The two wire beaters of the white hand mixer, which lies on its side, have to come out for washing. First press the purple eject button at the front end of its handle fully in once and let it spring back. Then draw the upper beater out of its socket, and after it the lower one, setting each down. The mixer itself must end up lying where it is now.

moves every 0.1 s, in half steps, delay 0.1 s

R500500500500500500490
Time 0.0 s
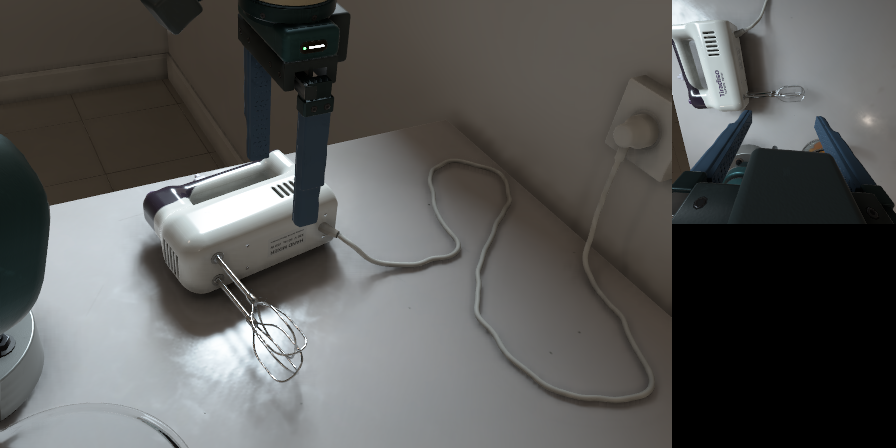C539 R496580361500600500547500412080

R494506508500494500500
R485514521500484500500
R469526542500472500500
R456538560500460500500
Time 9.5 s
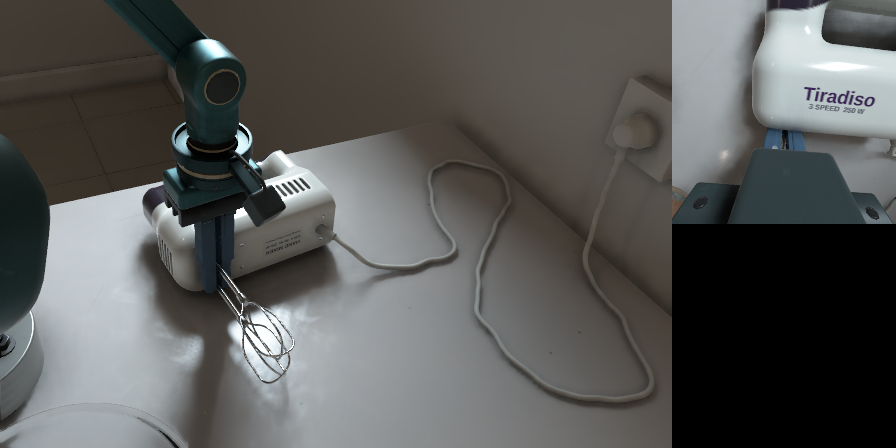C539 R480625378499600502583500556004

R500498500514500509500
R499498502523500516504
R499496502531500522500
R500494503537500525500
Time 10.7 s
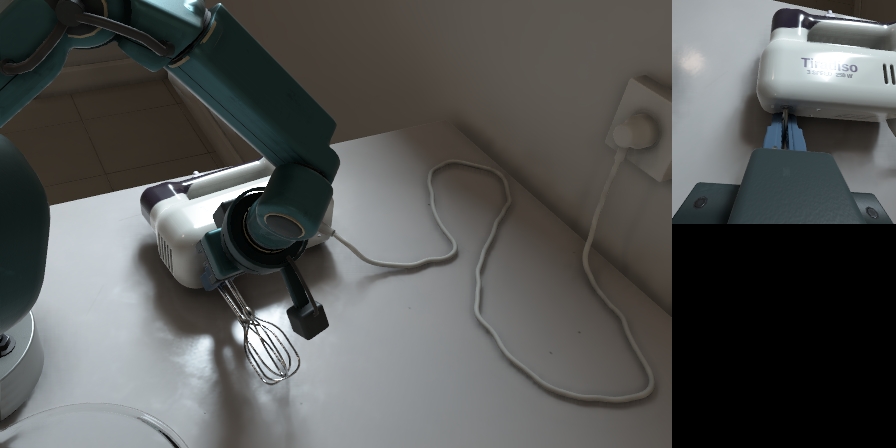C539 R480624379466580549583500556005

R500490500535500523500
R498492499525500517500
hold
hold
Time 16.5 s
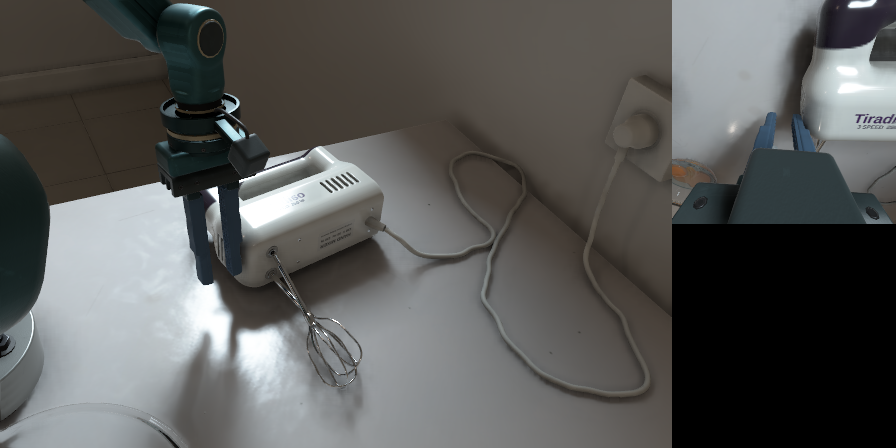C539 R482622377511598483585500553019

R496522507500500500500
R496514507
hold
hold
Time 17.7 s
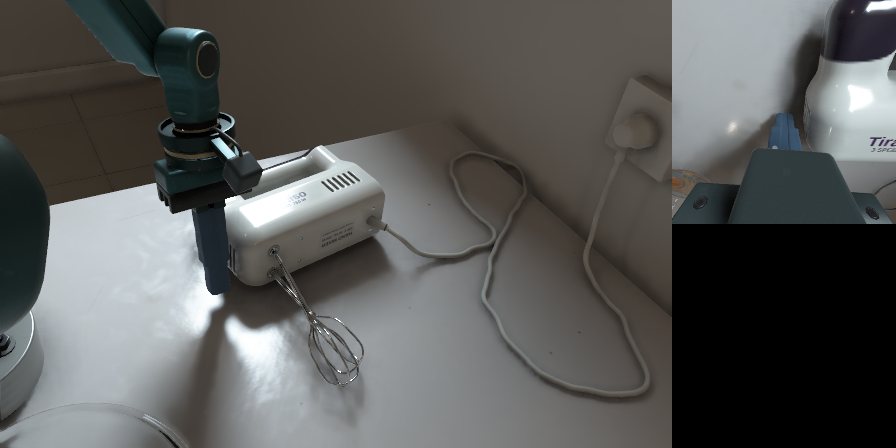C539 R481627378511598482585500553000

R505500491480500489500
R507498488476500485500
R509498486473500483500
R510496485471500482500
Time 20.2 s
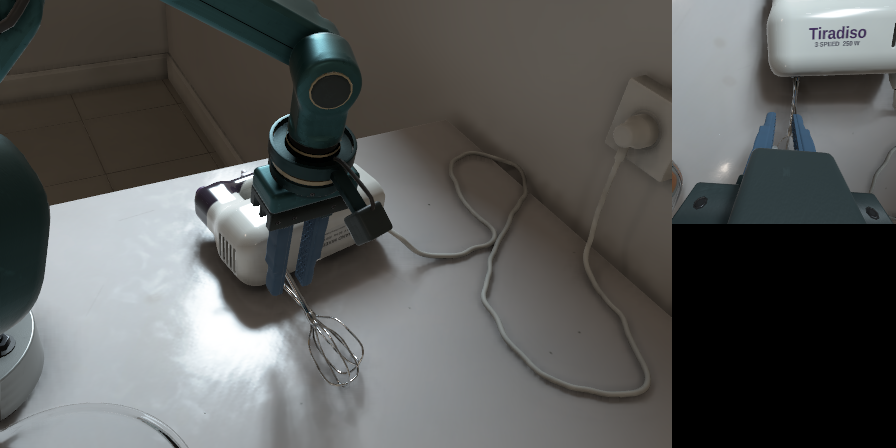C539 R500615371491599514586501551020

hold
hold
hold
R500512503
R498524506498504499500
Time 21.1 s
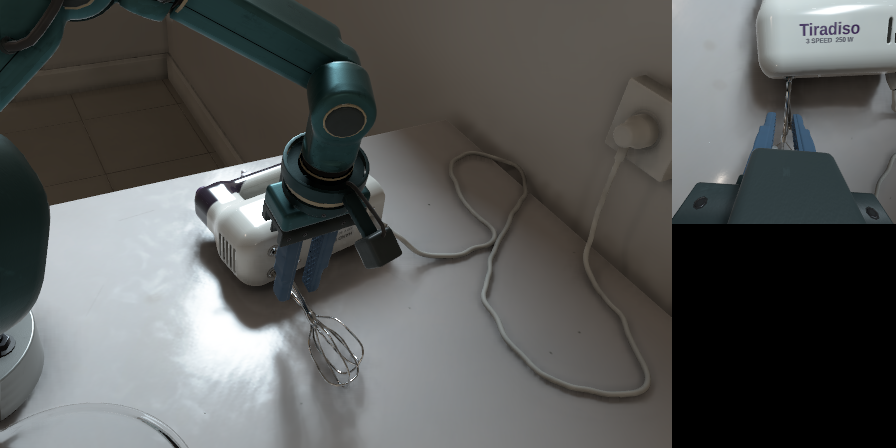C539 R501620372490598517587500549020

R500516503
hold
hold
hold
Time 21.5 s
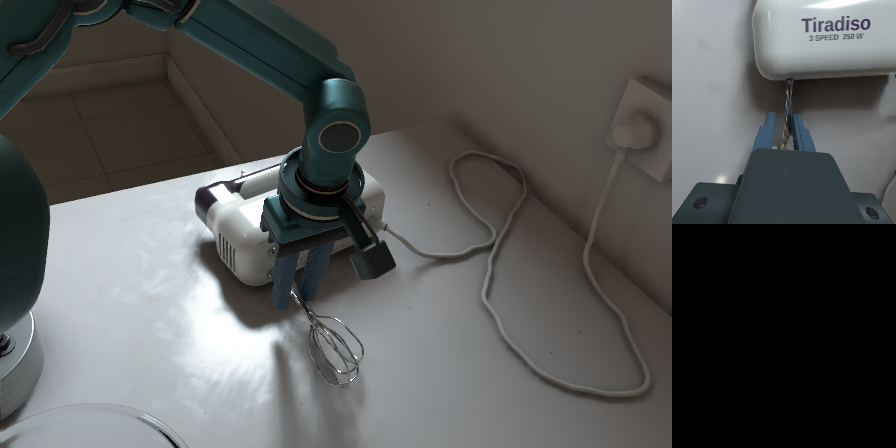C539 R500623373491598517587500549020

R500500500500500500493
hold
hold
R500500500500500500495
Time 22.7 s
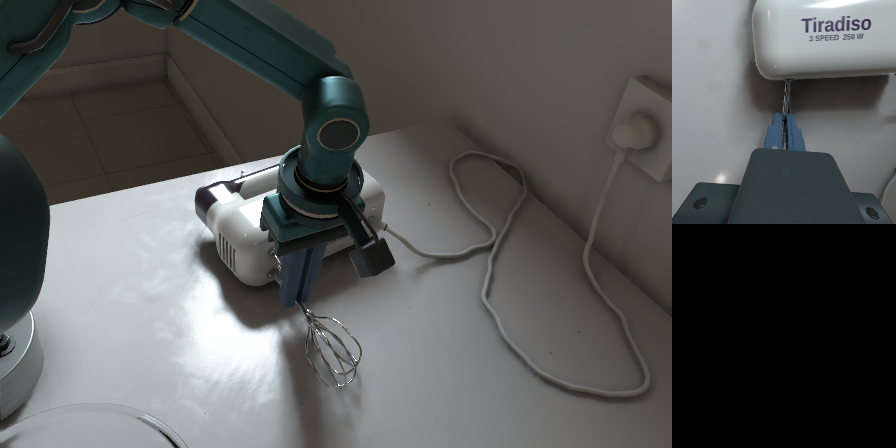C539 R501623372491598515587500549004

R510484482477500487500
R512478479473500486500
R512470479477500487500
R511464480480500489500
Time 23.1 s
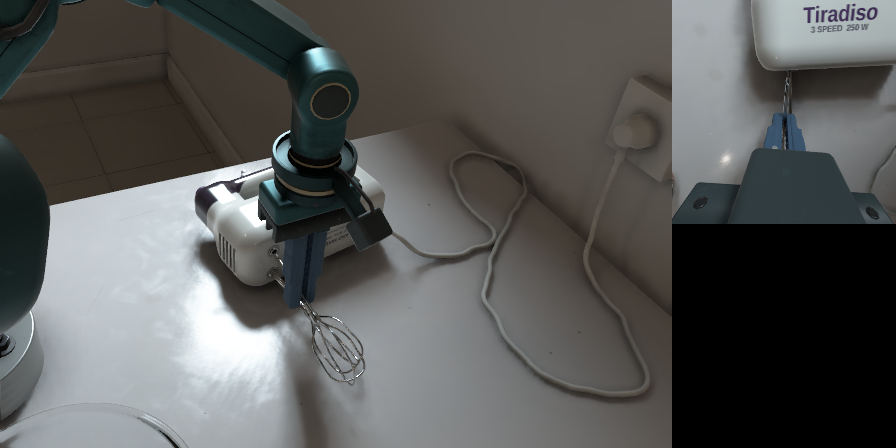C539 R502620369499600502587500549004

R507468485
R505480491493500496500
hold
hold
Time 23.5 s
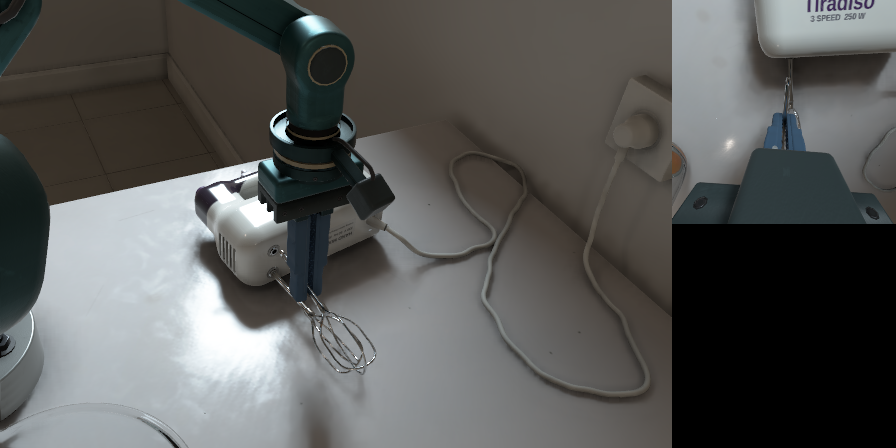C539 R503615367503600495587500549004

hold
R484502487
R467502473498500499500
R447508457495500496500
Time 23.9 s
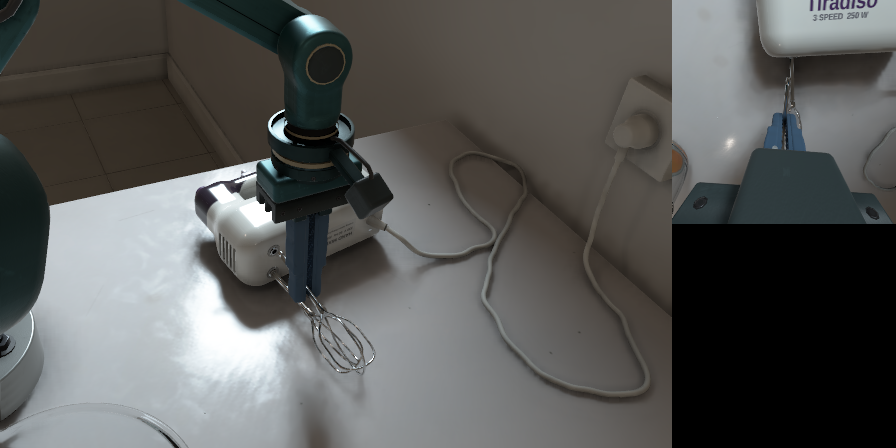C539 R502615366503600495587500549004

R441516449494500498500
R449536456494500498500
R463552470
R480562484
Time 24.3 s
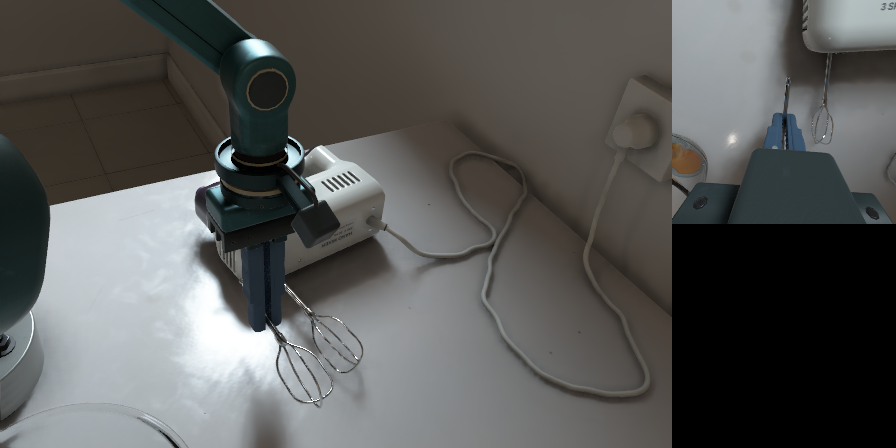C539 R494619359505600493587499549004

R491562492
R497552497
R500538500
R500522500
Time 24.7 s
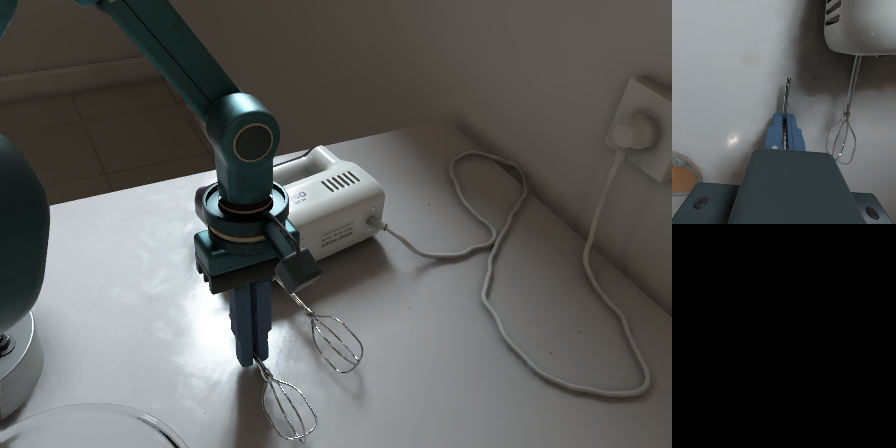C539 R492629357505600492587500549004

R502510501500500500516
hold
hold
hold
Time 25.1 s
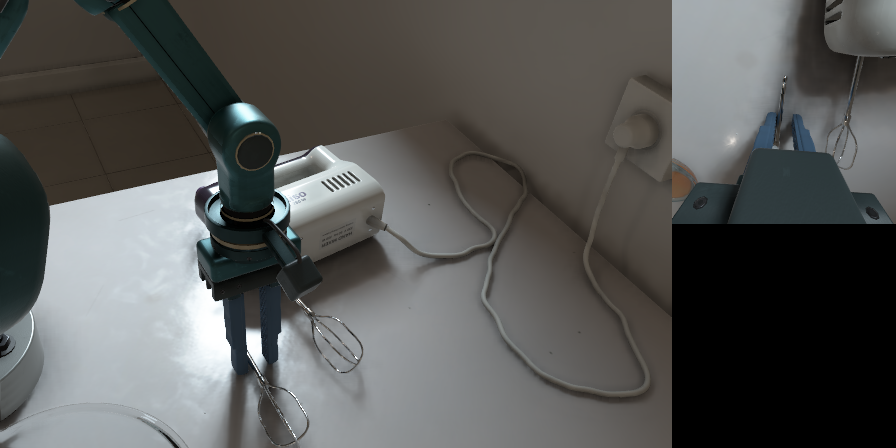C539 R492630358505600492587499549020

hold
hold
R496484499
R496464499
R499434504502494501500
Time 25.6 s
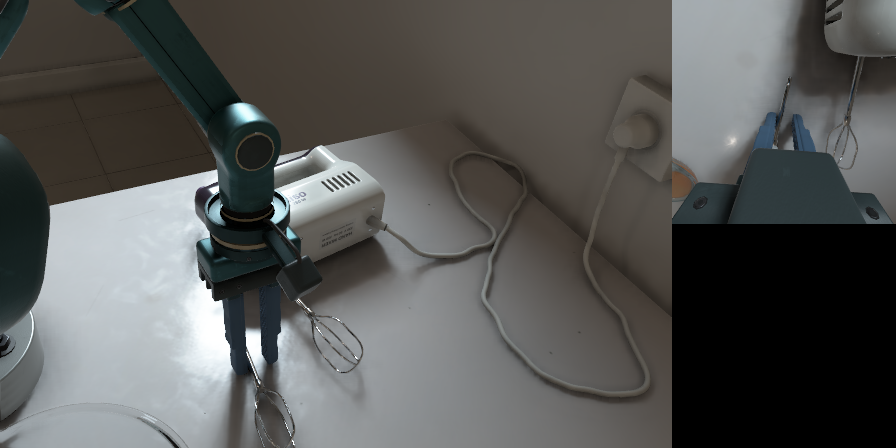C539 R492630357505600492587500549020

R503416513503490503500
R507418536505488504500
R514434563505486504500
R517462586505488504500
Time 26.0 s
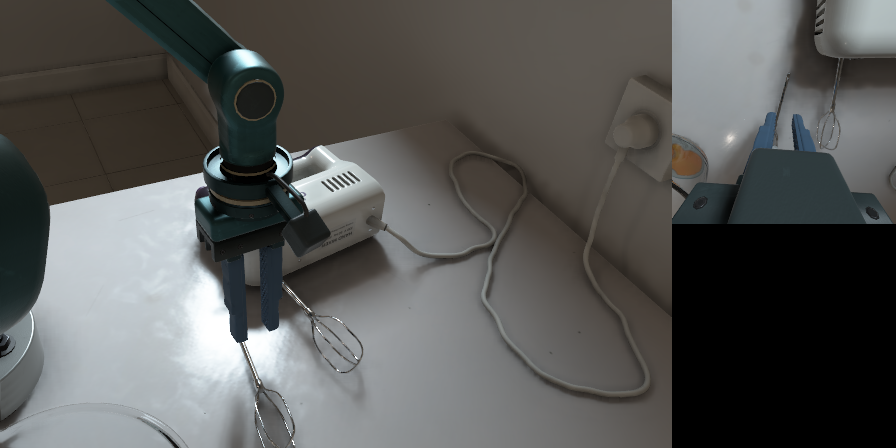C539 R492618359504600493585500553020

R520484596505488504500
R518498589505492504500
R515502574504492501500
R511502547
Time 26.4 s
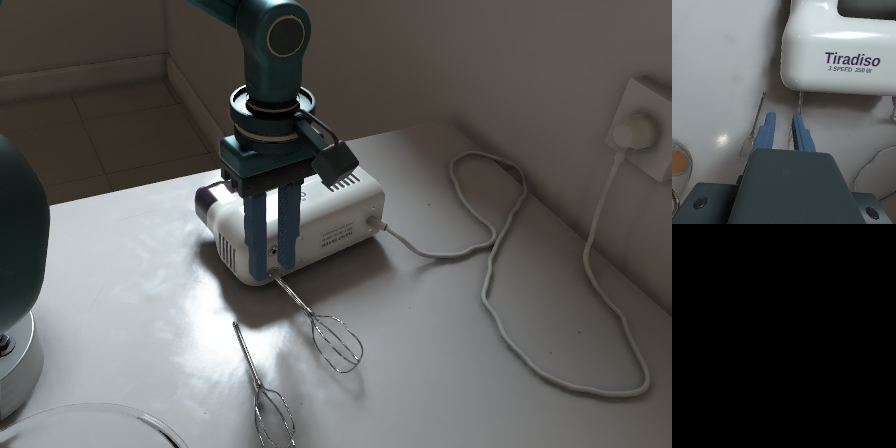C539 R495613374503600496581501559020

R505502522503498500500
R502500507
hold
hold
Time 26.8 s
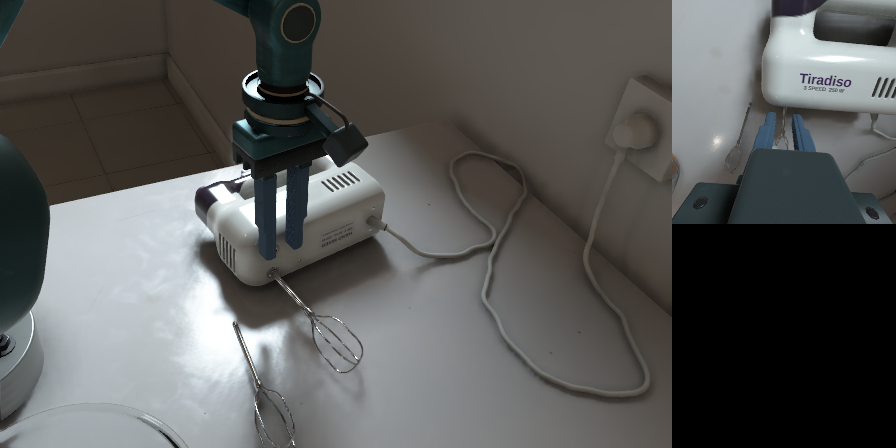C539 R496613380502600497580500560020

hold
R502518501
R502538501
R502554501
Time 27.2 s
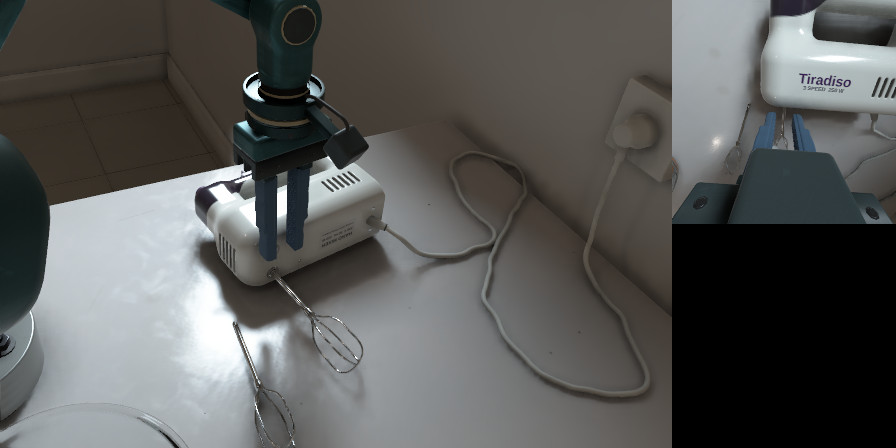C539 R497615380502600497580500560020

R504556501500498500500
R502552501
R502546501
R496532505
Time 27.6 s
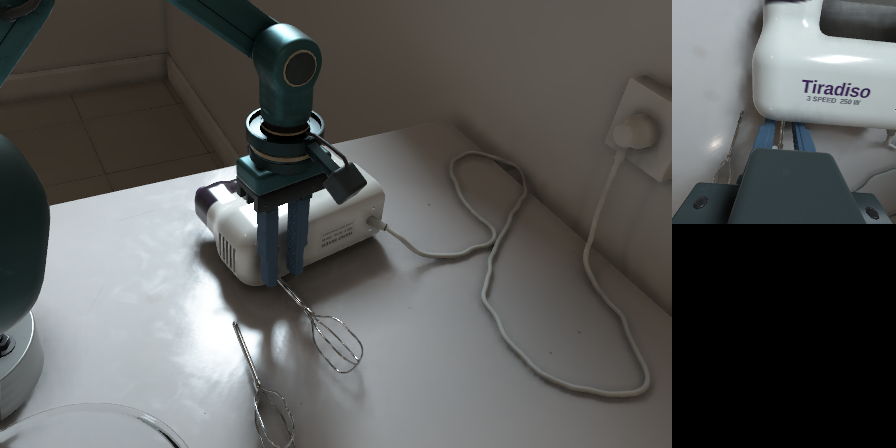C539 R497624380502600497580500561020

R494520508
R494510508
hold
hold
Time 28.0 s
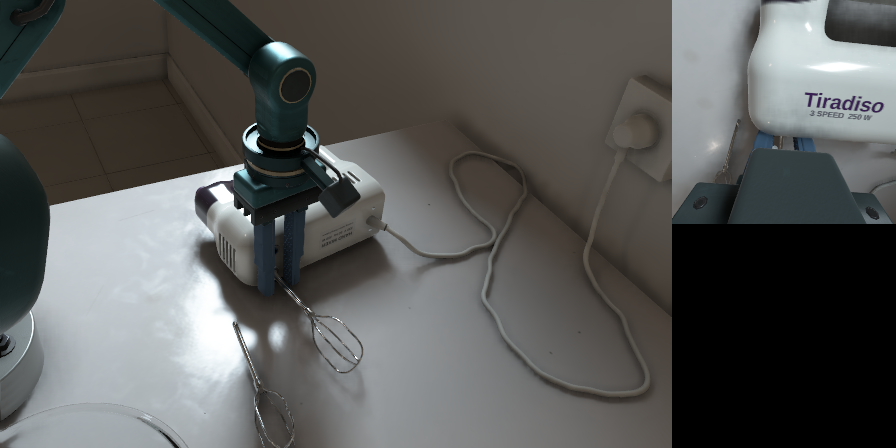C539 R496628381502600497579500561020

hold
R500498500500500500480
hold
hold
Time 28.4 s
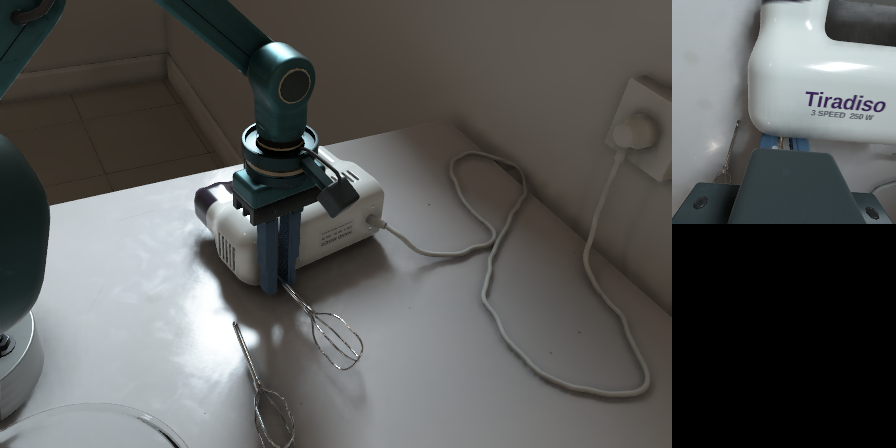C539 R496628382502600497580500561004

hold
R500500500498500499500
R501500498495500496500
R504500495489500491500
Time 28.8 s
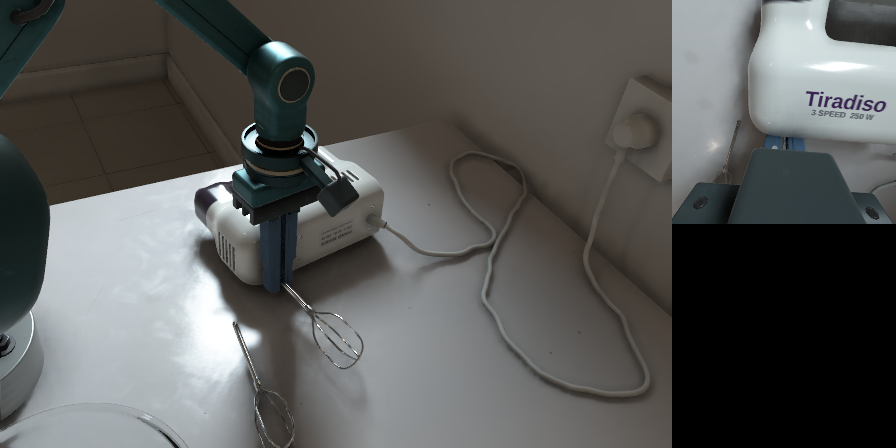C539 R496628382503600497579500561004

R508502491482500488500
R510504488475500483500
R513506484471502479500
R513506484469502478500
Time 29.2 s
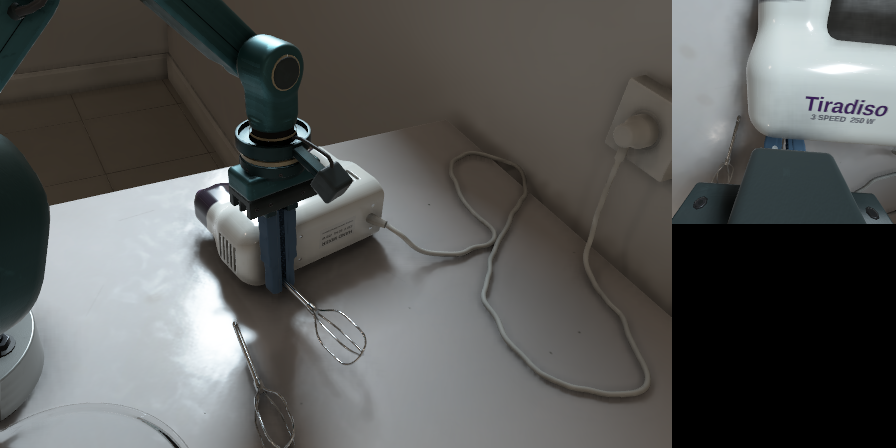C539 R497627381509599488579500561004

R514506483468500476500
R513504484469500478500
R511504486469500478500
R511502486471500476500
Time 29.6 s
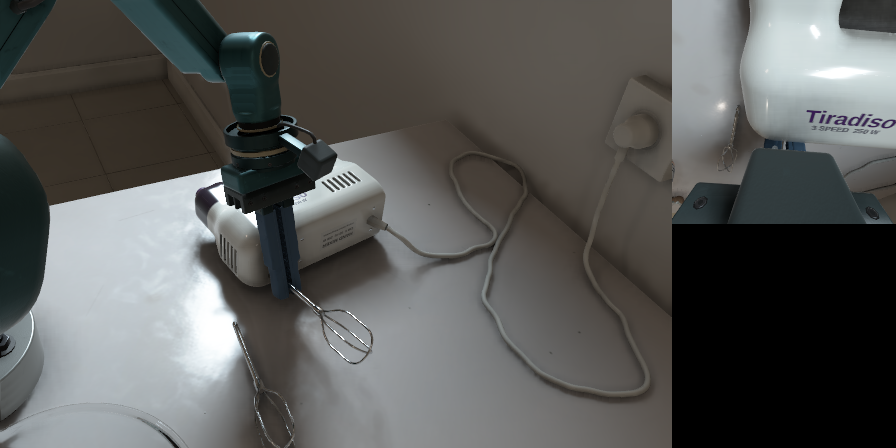C539 R499627378521594472580500560004

R508504491478500482500
hold
hold
hold
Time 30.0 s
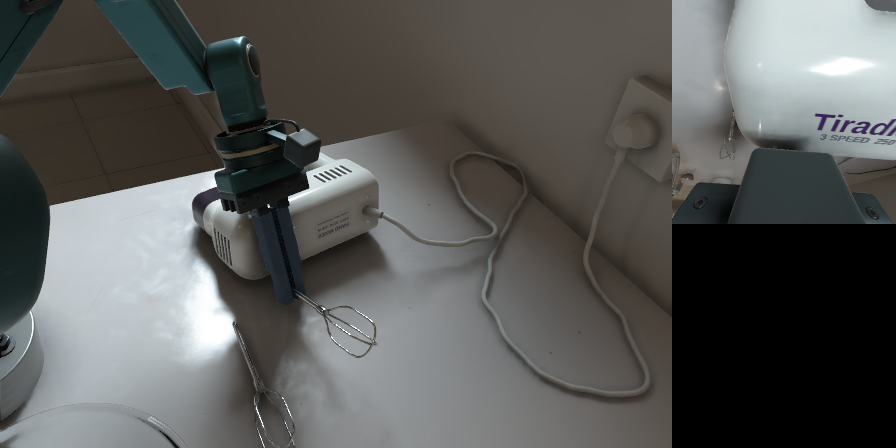C539 R500627376530587461580500561004

hold
R506498489
R512498482502500501500
R518500478508500506500
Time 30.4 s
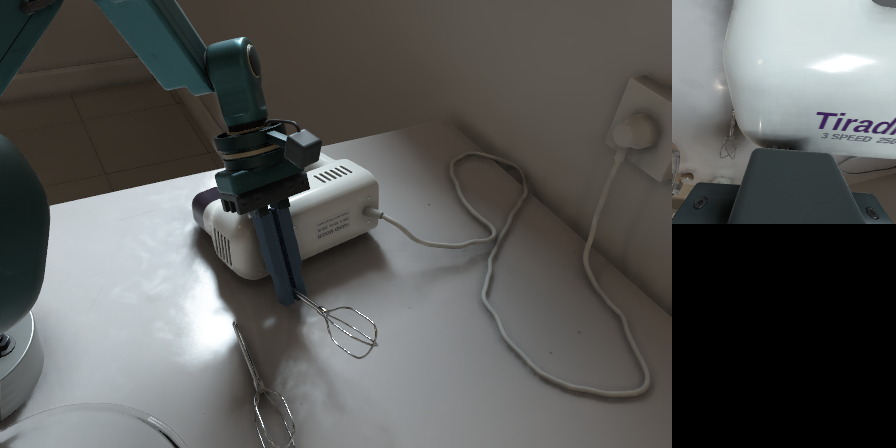C539 R501627376529587461580500560004

R515502481517500511500
R513504484526500519500
R510504488531500522500
R508508491528500520500
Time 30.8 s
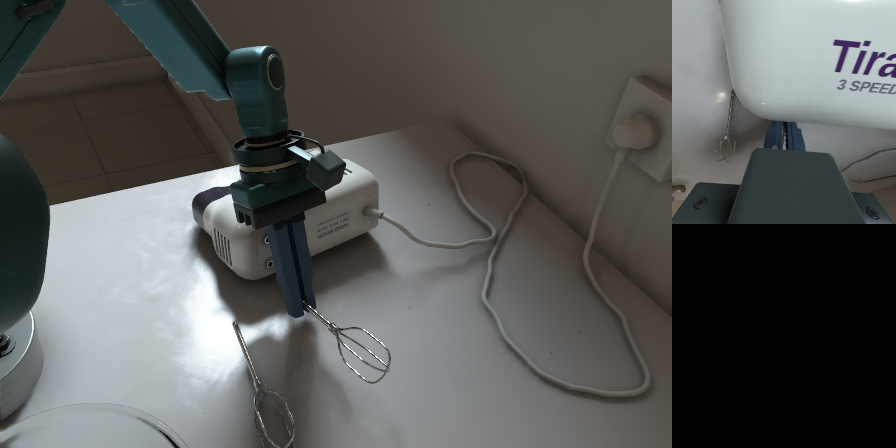C539 R503628372522593471580500560004

R505512494521500515500
R503512497
R501506498505498504516
R500502500
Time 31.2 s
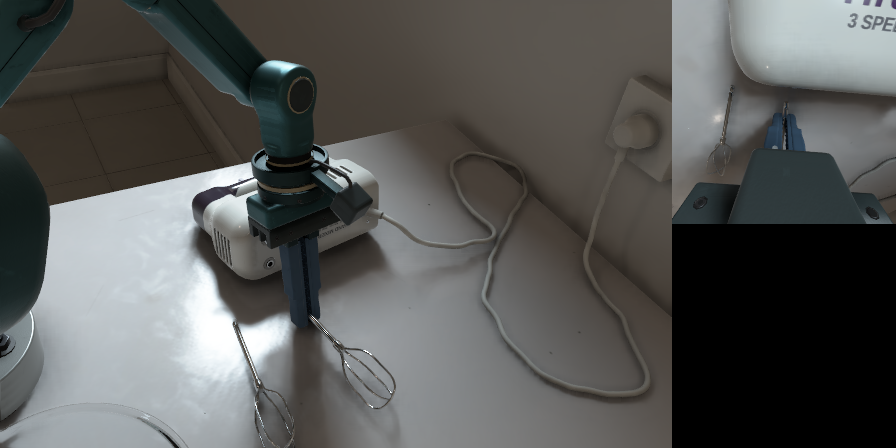C539 R504629371514597482580500560004

hold
hold
hold
hold
R500480500
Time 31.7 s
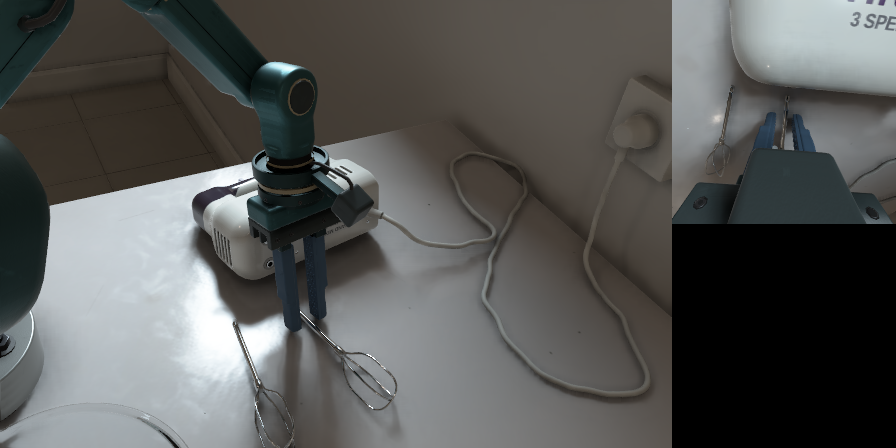C539 R504629371514597482579500561020

R499458502502502501540
R497430503503502503540
R494414508505502504540
R484402523505502504517
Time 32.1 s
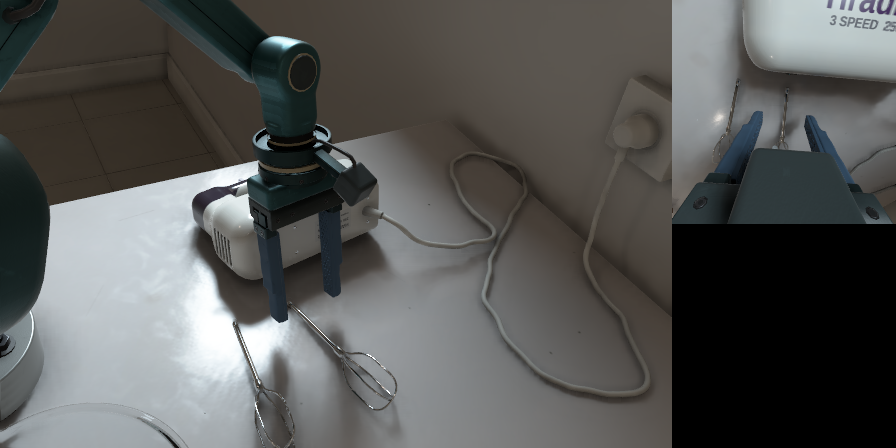C539 R504622371513598483580500560062

R469402542506502505500
R449426566
R433456585
R423484597
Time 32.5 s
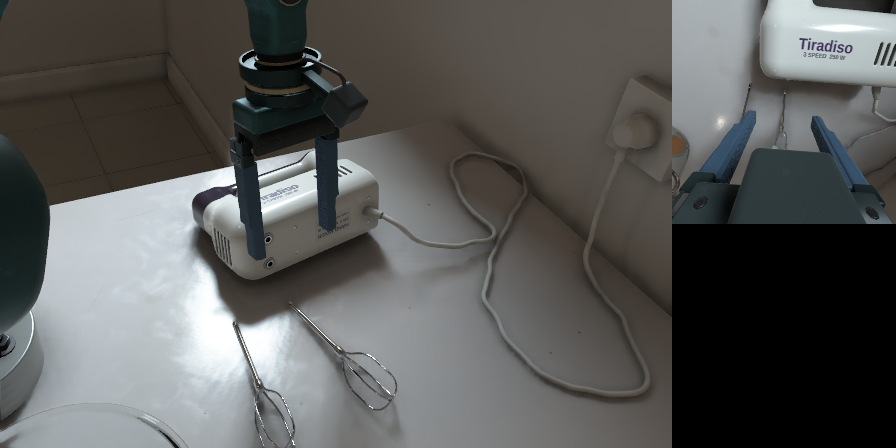C539 R498607379511598486580499559070

R421498601
R423512597
R428522591
R440532577
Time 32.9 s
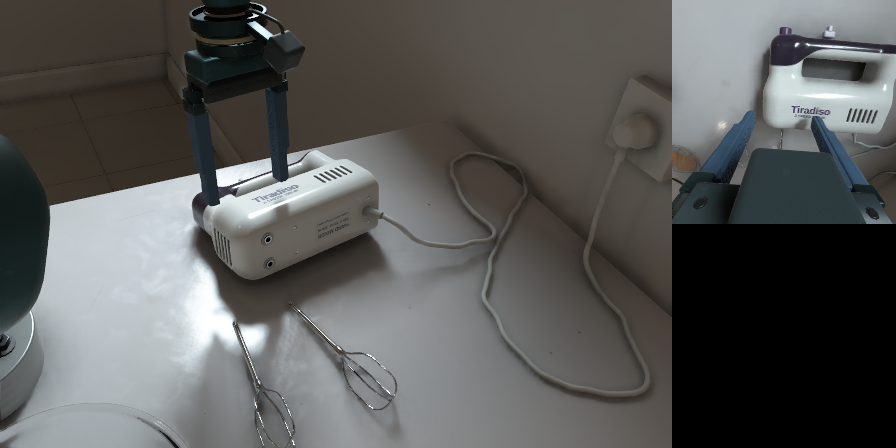C539 R485606396511598485580500560070

R454532560
R473526537
R486514517
R496506505502500501500
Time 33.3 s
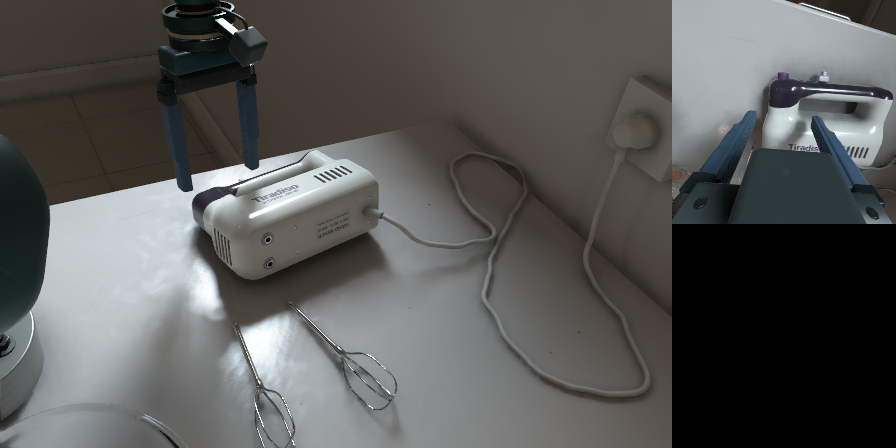C539 R478611405511598485580500559070

hold
hold
R500500500
R501508498
R503522497
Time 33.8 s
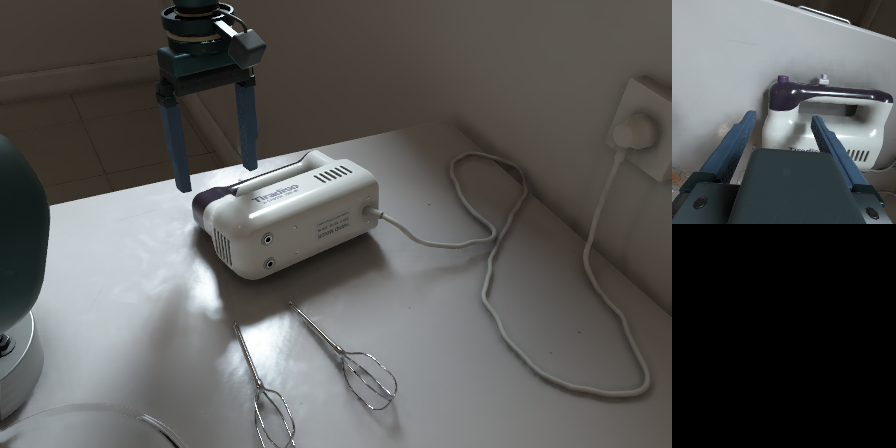C539 R478611405511598486580500559070

R505538494
R506548492500498500500
R505550491
R505548491
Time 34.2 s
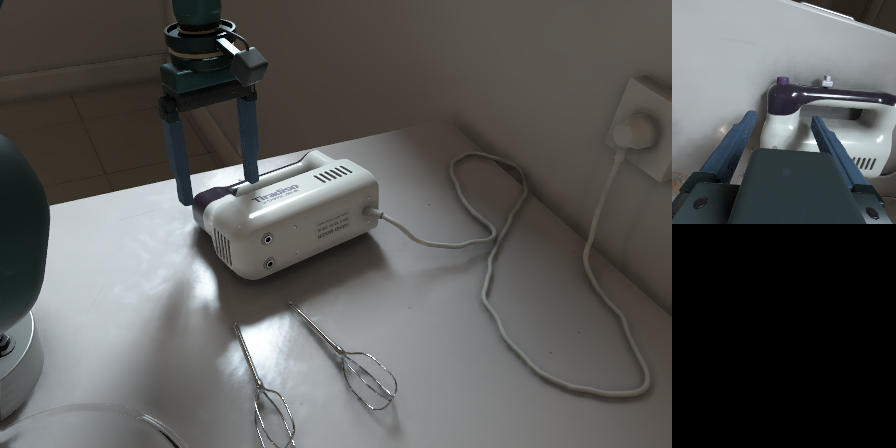C539 R478616405511598486580500560070

R505544494
R504538495
R503528497
hold
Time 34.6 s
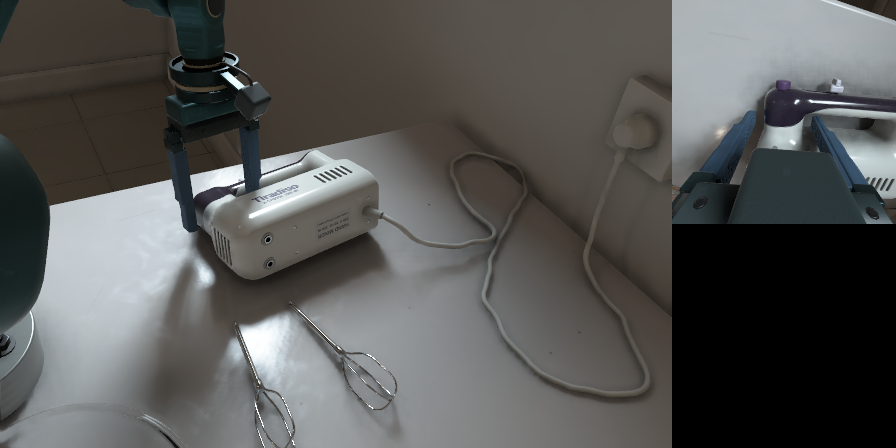C539 R479624403511598486580500560070

hold
hold
R500500500500500500494
hold
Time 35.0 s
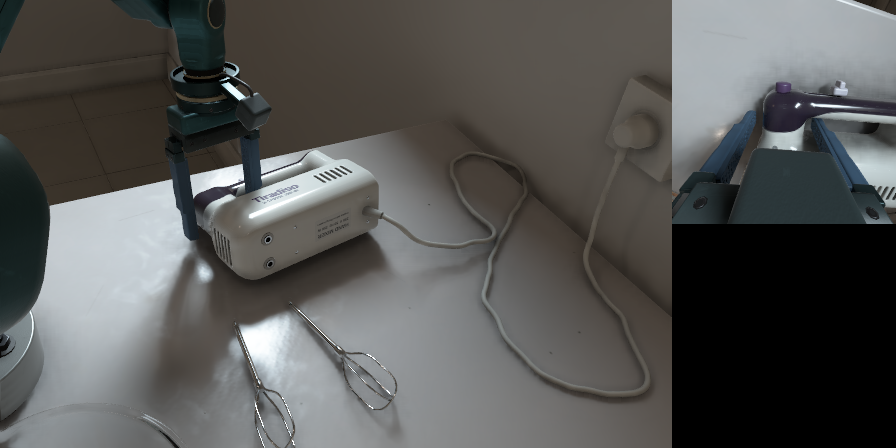C539 R479626403511598486580500560070

R500500500500500500496
hold
R500500500500500500494
hold
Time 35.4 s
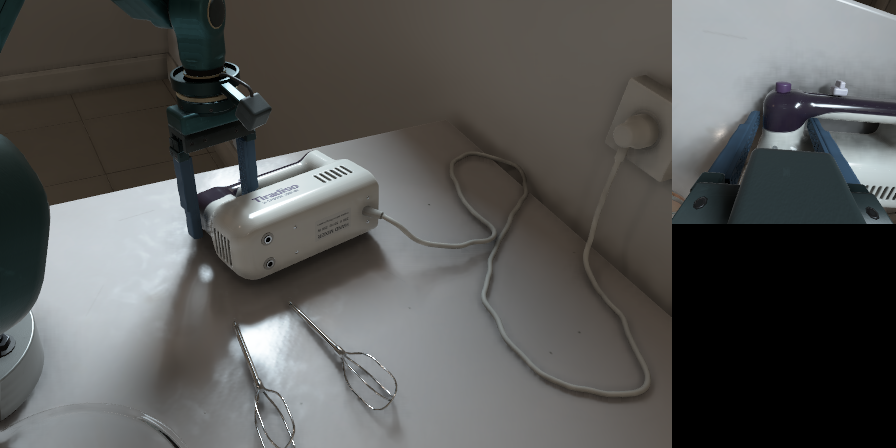C539 R479626403511598486580500560060

R500500500500500500494
hold
R500500500500500500494
hold
